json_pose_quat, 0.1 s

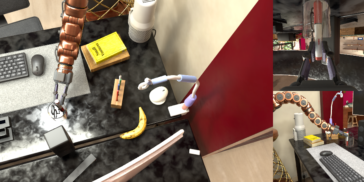R 764 -390 117, 80 -41 -44, 45 89 0, 16. Camera 1203 -280 1309, -31 18 -93, 28 96 9
{"arm": {"position": [0.764, -0.390, 0.117], "rotation": [0.514, 0.198, 0.825, -0.124], "gripper": 0.016}}

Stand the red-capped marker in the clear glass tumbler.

{"arm": {"gripper": 0.033}}
